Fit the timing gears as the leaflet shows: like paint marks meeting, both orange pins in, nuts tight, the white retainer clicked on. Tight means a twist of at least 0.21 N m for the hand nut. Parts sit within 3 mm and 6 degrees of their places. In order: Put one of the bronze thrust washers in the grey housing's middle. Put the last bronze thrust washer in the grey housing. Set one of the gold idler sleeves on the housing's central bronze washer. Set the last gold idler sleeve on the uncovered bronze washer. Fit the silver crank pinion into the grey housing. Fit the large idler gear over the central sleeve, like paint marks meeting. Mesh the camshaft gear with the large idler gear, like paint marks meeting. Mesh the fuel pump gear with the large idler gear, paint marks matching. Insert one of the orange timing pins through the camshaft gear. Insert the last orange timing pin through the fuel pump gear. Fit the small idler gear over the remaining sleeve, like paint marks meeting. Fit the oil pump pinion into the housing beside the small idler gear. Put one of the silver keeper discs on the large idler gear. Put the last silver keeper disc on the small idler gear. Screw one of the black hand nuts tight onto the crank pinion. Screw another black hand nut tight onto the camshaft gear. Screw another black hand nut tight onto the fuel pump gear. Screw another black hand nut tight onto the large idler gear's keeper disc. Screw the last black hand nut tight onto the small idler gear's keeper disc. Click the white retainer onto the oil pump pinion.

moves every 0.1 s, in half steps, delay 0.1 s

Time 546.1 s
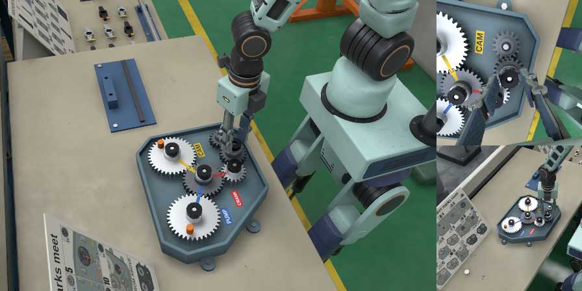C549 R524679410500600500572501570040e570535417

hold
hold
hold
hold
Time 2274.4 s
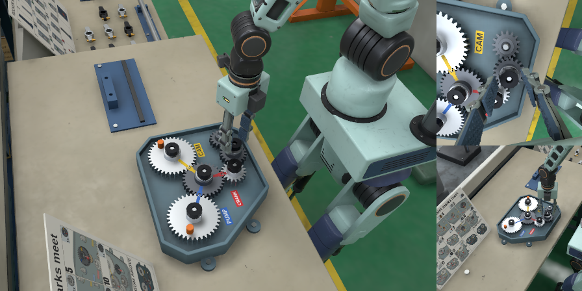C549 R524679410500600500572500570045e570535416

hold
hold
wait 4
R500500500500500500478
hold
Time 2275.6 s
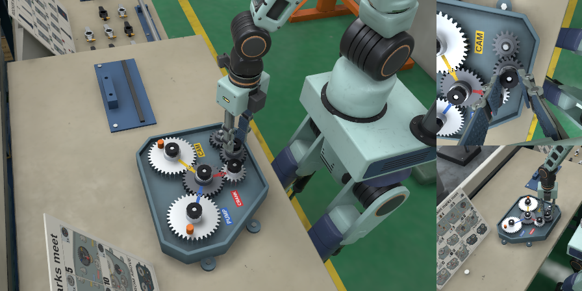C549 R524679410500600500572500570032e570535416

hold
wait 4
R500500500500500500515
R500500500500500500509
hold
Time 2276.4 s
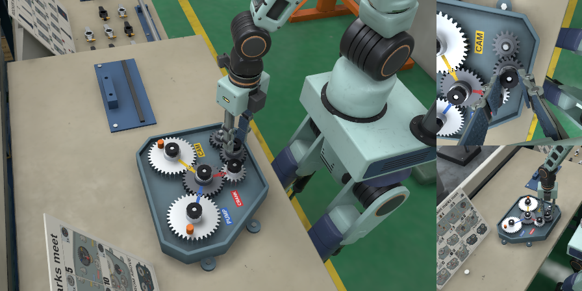C549 R524679410500600500572500570036e570535416

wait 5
R500500500500500500478
hold
hold
hold
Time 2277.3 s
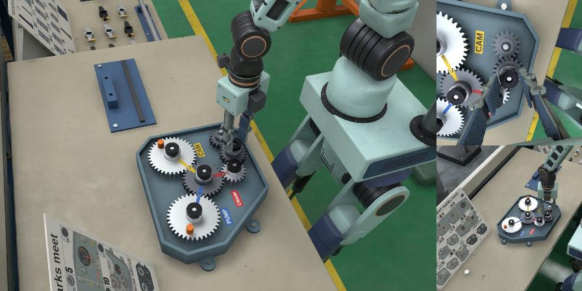C549 R524679410500600500572500570033e570535416

hold
hold
hold
hold
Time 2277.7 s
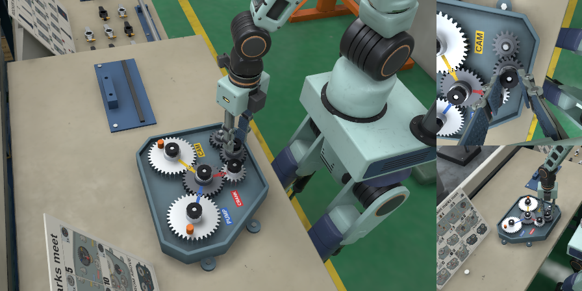C549 R524679410500600500572500570031e570535416

hold
hold
hold
R500500500500500500514
R500500500500500500509
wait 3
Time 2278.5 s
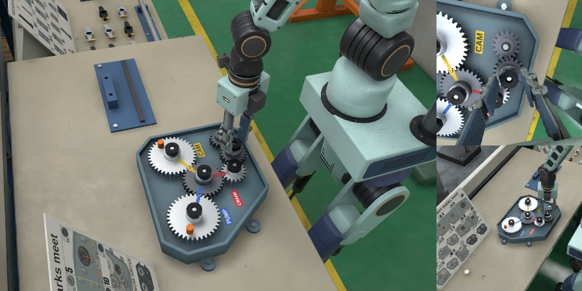C549 R524679410500600500572500570040e570535416

hold
hold
hold
R500500500500500500478
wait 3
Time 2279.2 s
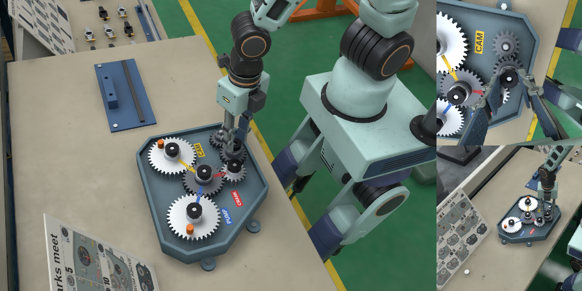C549 R524679410500600500572500570032e570535416

hold
hold
hold
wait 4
R500500500500500500515
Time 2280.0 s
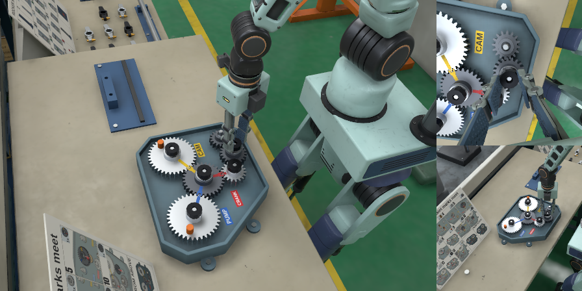C549 R524679410500600500572500570031e570535416

R500500500500500500509
hold
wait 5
R500500500500500500478
hold
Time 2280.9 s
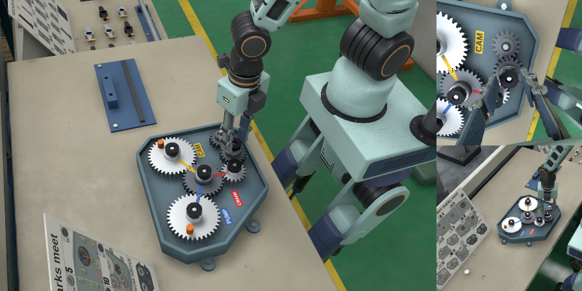C549 R524679410500600500572500570041e570535416

hold
hold
hold
hold
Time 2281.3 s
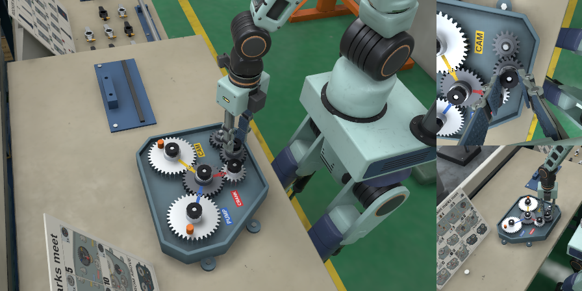C549 R524679410500600500572500570032e570535416

hold
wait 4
R500500500500500500515
R500500500500500500509
hold
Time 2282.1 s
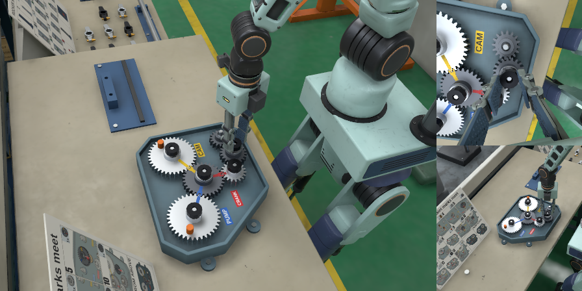C549 R524679410500600500572500570033e570535416

hold
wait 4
R500500500500500500478
hold
hold
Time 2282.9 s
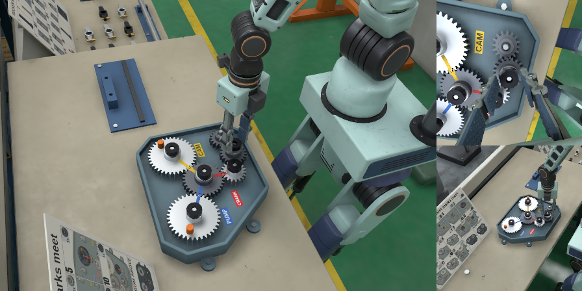C549 R524679410500600500572500570039e570535416

hold
hold
hold
hold
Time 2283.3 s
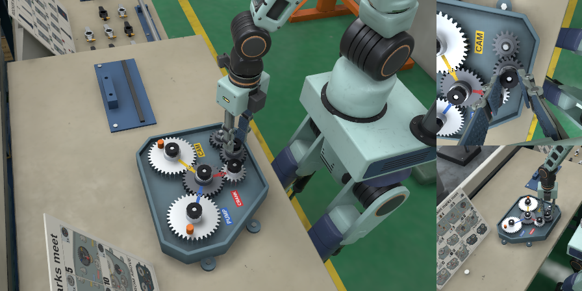C549 R524679410500600500572500570031e570535416

hold
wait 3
R500500500500500500514
R500500500500500500509
hold
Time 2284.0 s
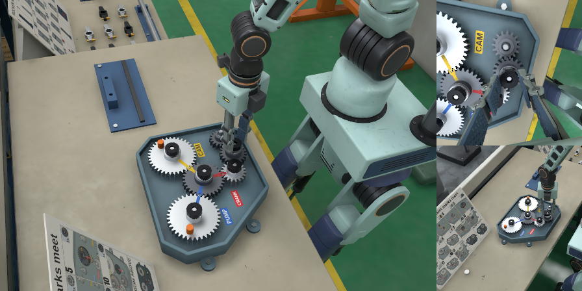C549 R524679410500600500572500570038e570535416

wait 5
R500500500500500500478
hold
hold
hold
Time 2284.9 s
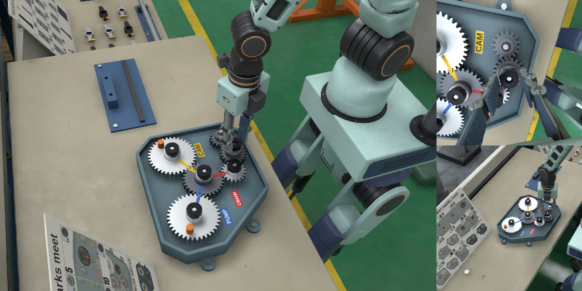C549 R524679410500600500572500570034e570535416

hold
hold
hold
hold
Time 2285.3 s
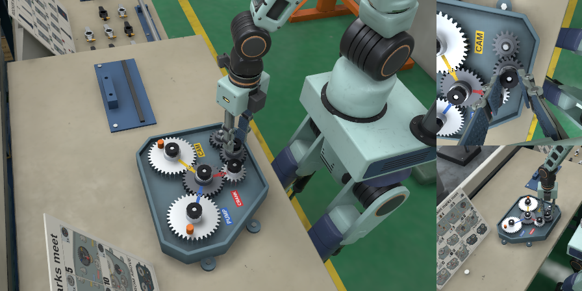C549 R524679410500600500572500570031e570535416

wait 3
R500500500500500500515
R500500500500500500509
hold
hold
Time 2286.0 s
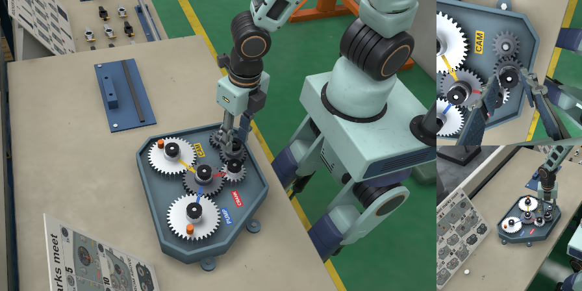C549 R524679410500600500572500570040e570535416

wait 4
R500500500500500500478
hold
hold
hold
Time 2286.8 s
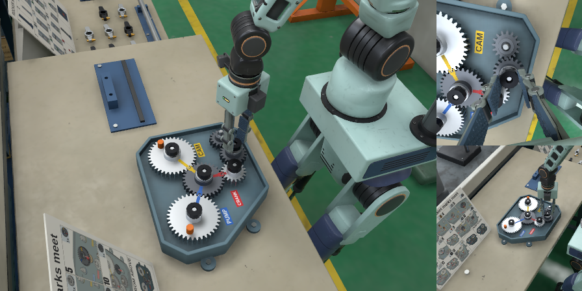C549 R524679410500600500572500570032e570535416

hold
hold
hold
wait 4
R500500500500500500515
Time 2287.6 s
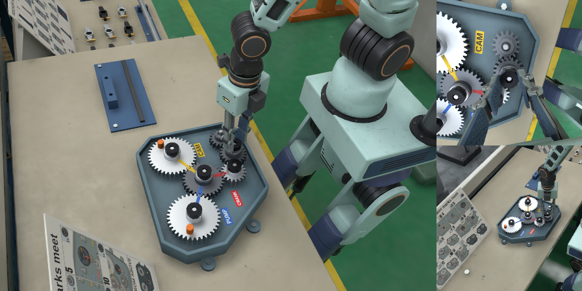C549 R524679410500600500572500570031e570535416

R500500500500500500509
hold
hold
hold
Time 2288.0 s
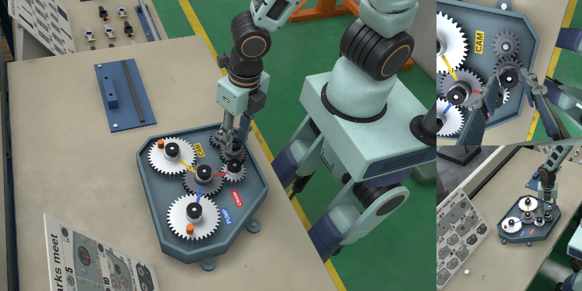C549 R524679410500600500572500570040e570535416

hold
hold
hold
R500500500500500500478
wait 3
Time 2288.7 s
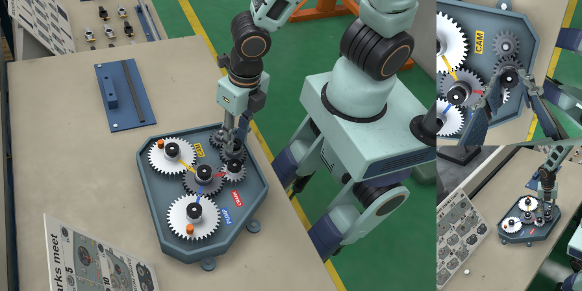C549 R524679410500600500572500570032e570535416

hold
hold
hold
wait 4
R500500500500500500514
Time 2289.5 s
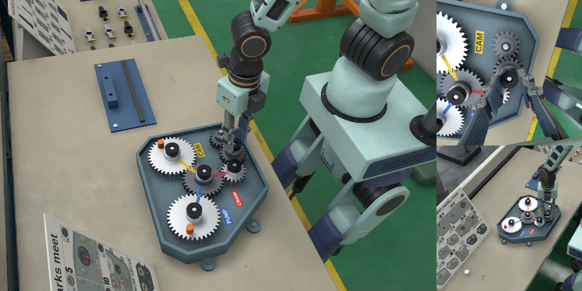C549 R524679410500600500572500570031e570535416

R500500500500500500509
hold
hold
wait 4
R500500500500500500478
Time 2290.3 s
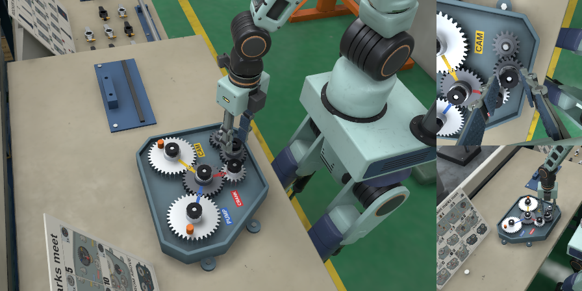C549 R524679410500600500572500570041e570535416

hold
hold
hold
hold
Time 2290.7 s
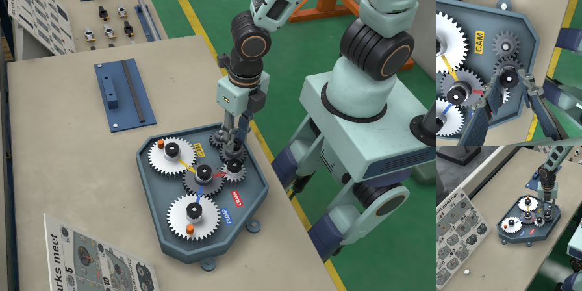C549 R524679410500600500572500570032e570535416

hold
hold
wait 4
R500500500500500500514
R500500500500500500509
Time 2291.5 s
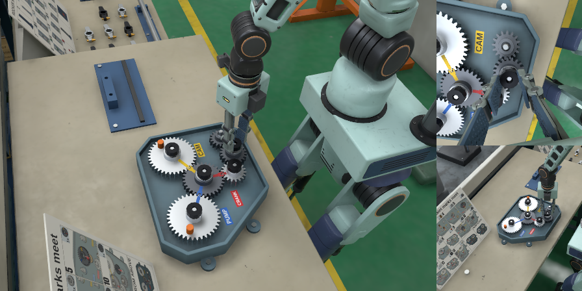C549 R524679410500600500572500570032e570535416

hold
hold
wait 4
R500500500500500500478
hold
